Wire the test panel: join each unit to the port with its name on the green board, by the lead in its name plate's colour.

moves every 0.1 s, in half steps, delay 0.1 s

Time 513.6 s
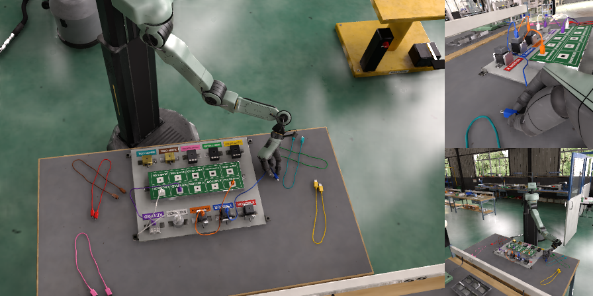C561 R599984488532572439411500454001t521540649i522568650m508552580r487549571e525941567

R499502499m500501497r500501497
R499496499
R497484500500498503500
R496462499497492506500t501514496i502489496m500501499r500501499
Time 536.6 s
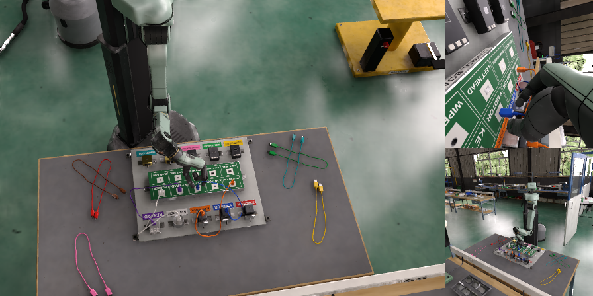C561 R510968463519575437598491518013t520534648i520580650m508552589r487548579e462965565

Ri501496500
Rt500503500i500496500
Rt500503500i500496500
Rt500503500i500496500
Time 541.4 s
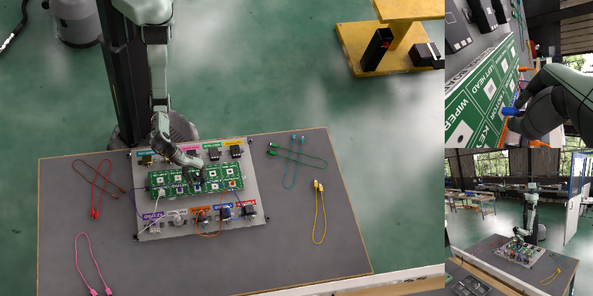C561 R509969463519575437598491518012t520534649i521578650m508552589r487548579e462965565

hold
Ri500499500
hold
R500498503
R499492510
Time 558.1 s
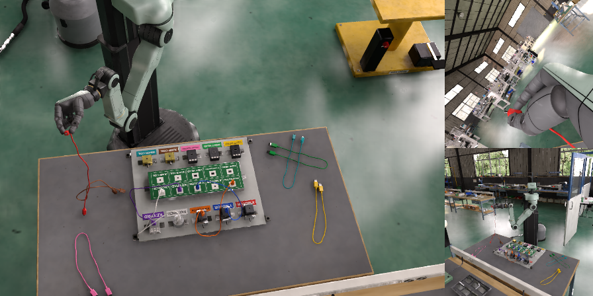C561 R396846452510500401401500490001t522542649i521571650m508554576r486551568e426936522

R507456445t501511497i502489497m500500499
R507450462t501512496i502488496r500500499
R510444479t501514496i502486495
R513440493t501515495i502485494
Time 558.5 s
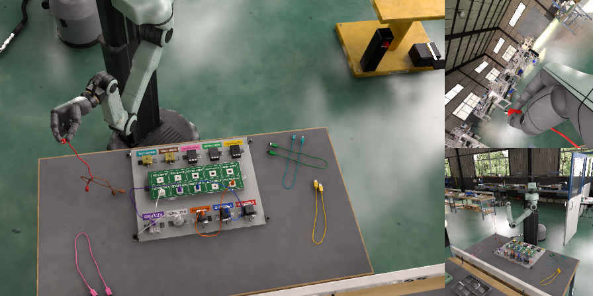C561 R398836440510500401401500490001t521542649i521570650m508554576r486551568e427926512

R516436501t502516495i503485495
R514438503
R511442503
R508456503
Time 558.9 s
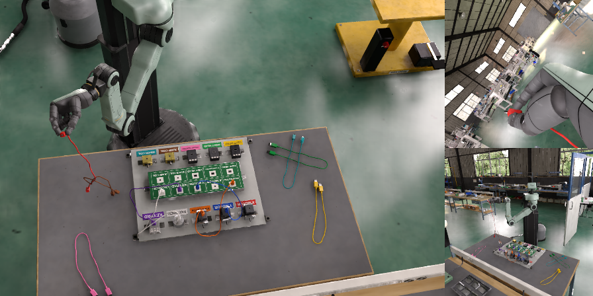C561 R401823439510500400400500490000t521543649i522570650m508554576r486551567e427913504

R507472501
R504488501
R501496501
hold
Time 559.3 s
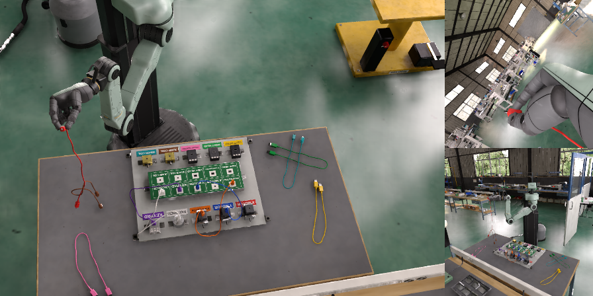C561 R402816439510500400400500490000t521543649i522570650m508554576r486551567e427906500

hold
hold
hold
hold
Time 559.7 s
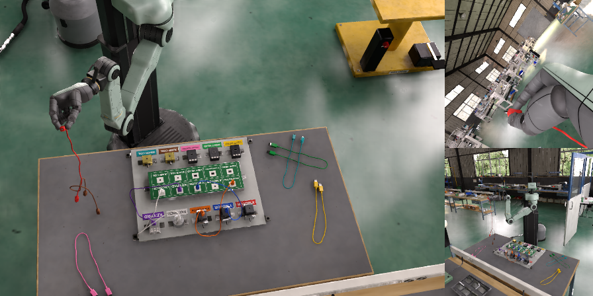C561 R402816439510500400400500490000t521543649i522570650m508554576r486551567e427906500

hold
hold
hold
hold
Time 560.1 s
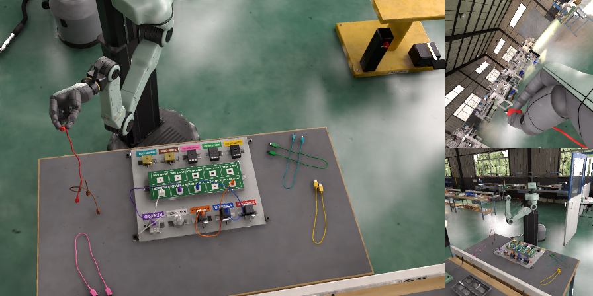C561 R402816439510500400400500490000t521543649i522570650m508554576r486551567e427906500

hold
hold
hold
hold
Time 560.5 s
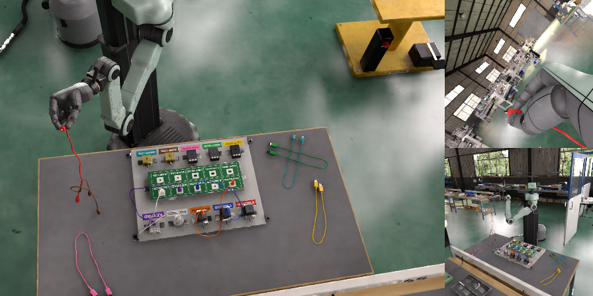C561 R402816439510500400400500490000t521543649i522570650m508554576r486551567e427906500

R504496501
R507494501500498500500
R514490503500496500500
R521484504500494500500
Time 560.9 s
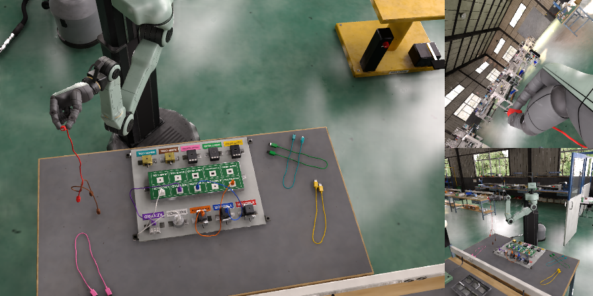C561 R403815439511500401401500489000t521543649i522570650m508554576r486551567e427906500

R531476503500492500500
R540470503501492501500
R548466506501492501500
R554462509500492500500
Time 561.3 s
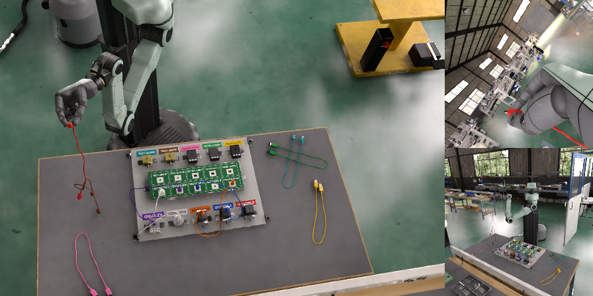C561 R409811440516500401401500484000t521543649i522570650m508554576r486551567e429901497

R555458507500494500500
R557458506500494500500
R559458506500492500500
R557460506500492500500
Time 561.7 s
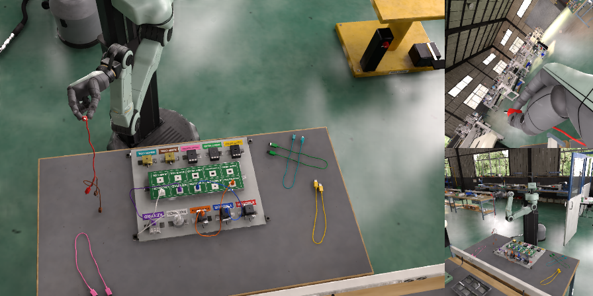C561 R422802441521500402402500479000t521543649i522570650m508554576r486551567e437891492

R548464506500492500500
R542470506500492500500
R533476504500492500500
R523480503500494500500
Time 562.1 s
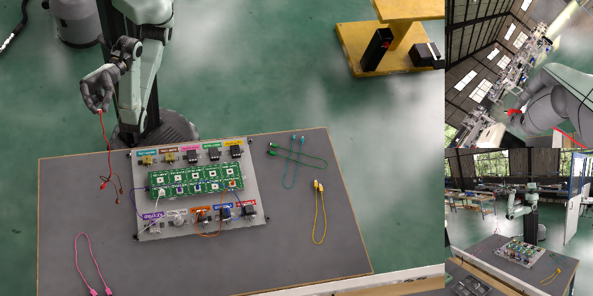C561 R433794443527500404404500473000t521543649i522570650m508554576r486551567e445882489

R516488501500496500500t503515495i502484494
R510494501500496500500
hold
R499498501
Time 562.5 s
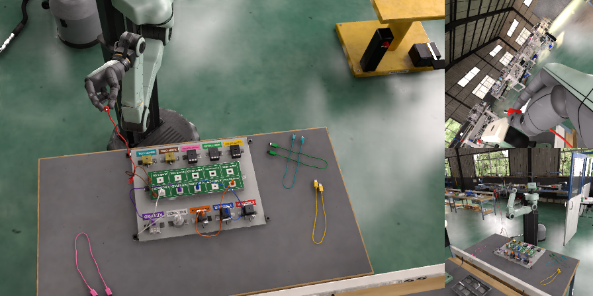C561 R438791443530500405405500470000t522543649i522570650m508554576r486551567e447879488

hold
hold
hold
hold
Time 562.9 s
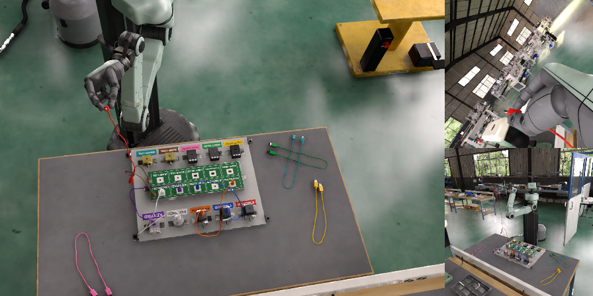C561 R437791443531500405405500469000t522543649i522570650m508554576r486551567e447879488

hold
hold
hold
hold
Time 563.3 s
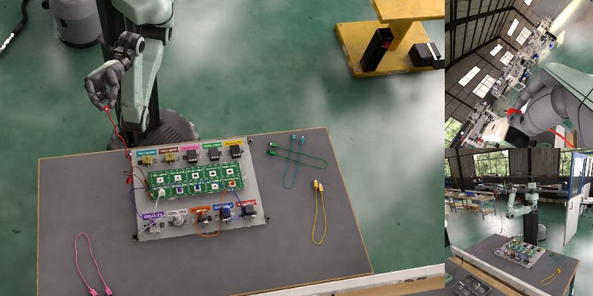C561 R437791443531500405405500469000t522543649i522570650m508554576r486551567e447879488

hold
hold
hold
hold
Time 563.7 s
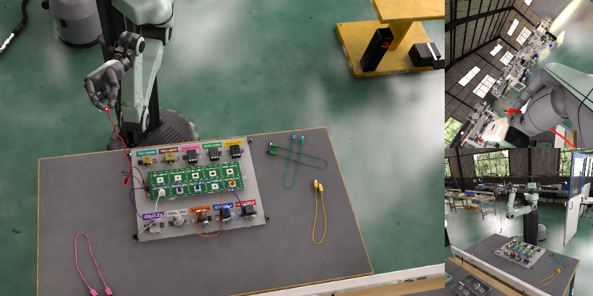C561 R437791443531500405405500469000t522543649i522570650m508554576r486551567e447879488

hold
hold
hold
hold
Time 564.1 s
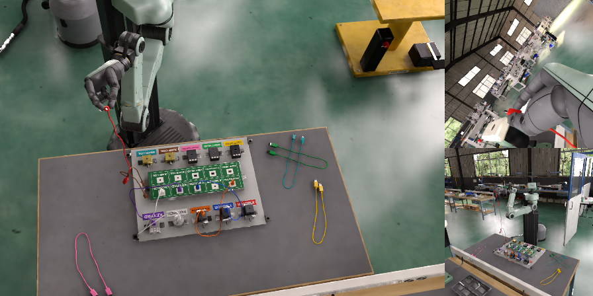C561 R437791443531500405405500469000t522543649i522570650m508554576r486551567e447879488

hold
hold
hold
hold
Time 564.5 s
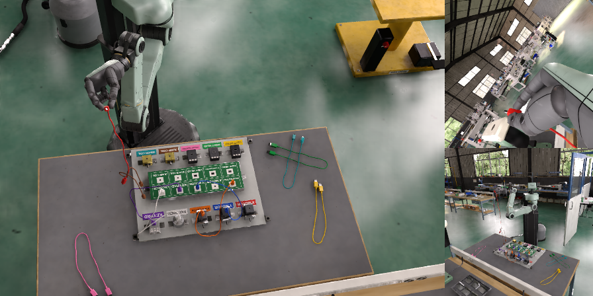C561 R437791443531500405405500469000t522543649i522570650m508554576r486551567e447879488

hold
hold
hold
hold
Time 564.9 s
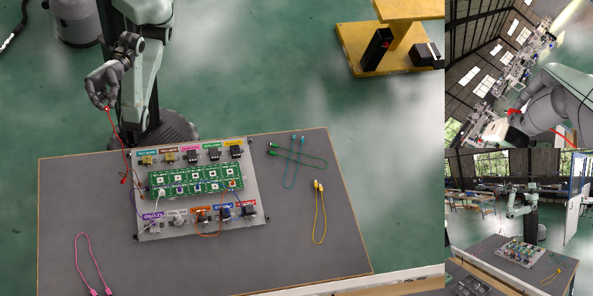C561 R437791443531500405405500469000t522543649i522570650m508554576r486551567e447879488

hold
Rt501515495
hold
hold
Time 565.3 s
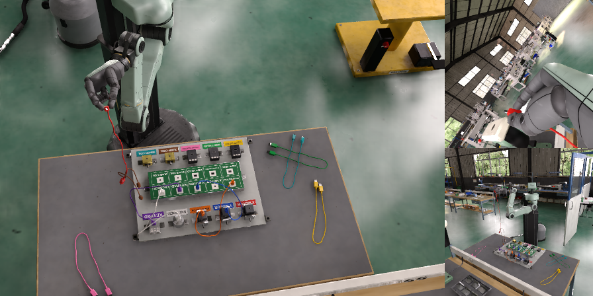C561 R437791443531500405405500469000t522543649i522570650m508554576r486551567e447879488

hold
hold
hold
hold
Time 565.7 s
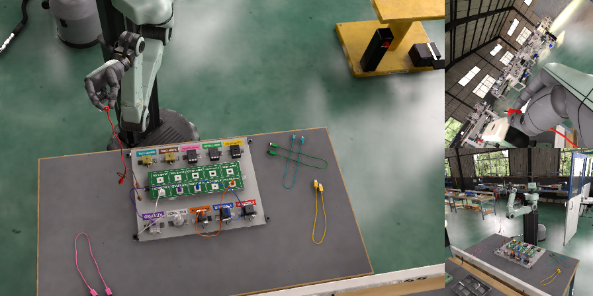C561 R437791443531500405405500469000t522543649i522570650m508554576r486551567e447879488

hold
hold
hold
hold
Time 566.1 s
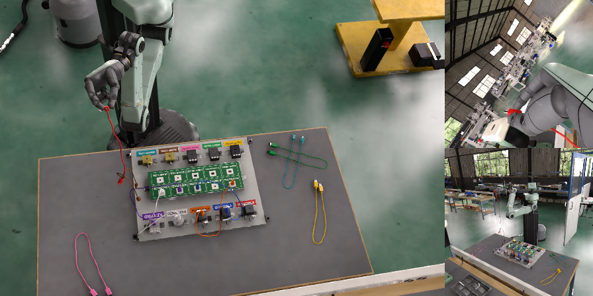C561 R437791443531500405405500469000t522543649i522570650m508554576r486551567e447879488

hold
hold
hold
hold
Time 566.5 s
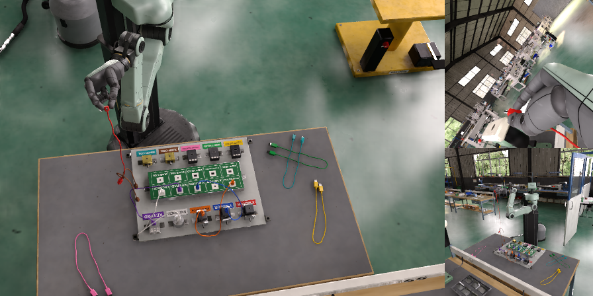C561 R437791443531500405405500469000t522543649i522570650m508554576r486551567e447879488

hold
hold
hold
hold
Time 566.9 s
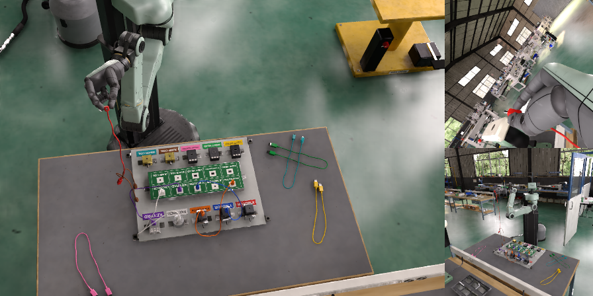C561 R437791443531500405405500469000t522543649i522570650m508554576r486551567e447879488

R499500501500504500500
R494500500500508500500
R490500499500514500500
R484500496500520500500
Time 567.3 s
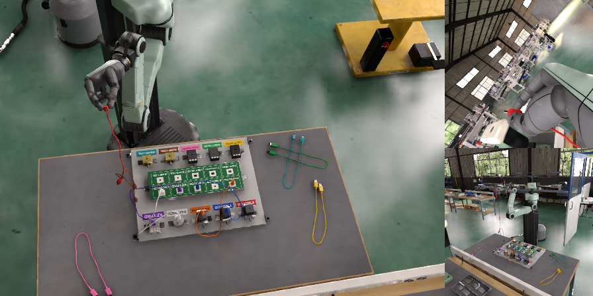C561 R437791443528500404404500472000t522543649i522570650m508554576r486551567e448879488

R476502496500524500500
R466502494500524500500
R458500491500524500500
R448502490500524500500
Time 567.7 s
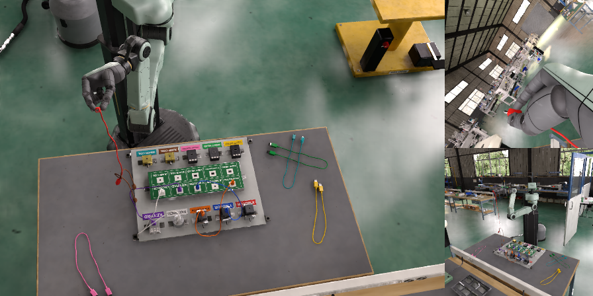C561 R431791442512500401401500488000t522543649i522570650m508554576r486551567e453880488

R439504490500524500500
R435502488499524499500
R431502487499526499500
R429504486500526500500
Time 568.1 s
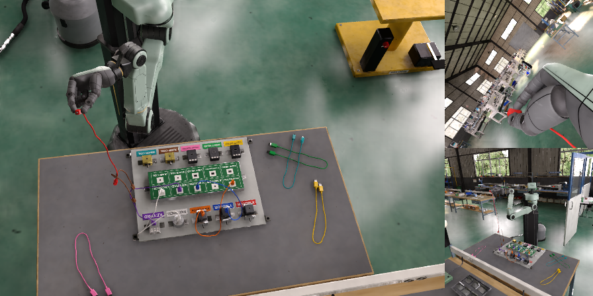C561 R417792439494500400400501506000t522543649i522570650m508554576r486551567e450881488

R432504486500524500500
R434504487499524501500
R439502487499524501500
R446502489500524500500
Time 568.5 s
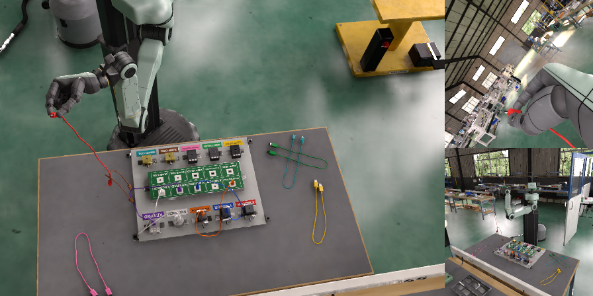C561 R400793436475500403403500525000t522542649i522570650m508554576r486551567e445883489

R455502491500524500500
R465502493500524500500
R473500493500524500500
R482500493500522500500
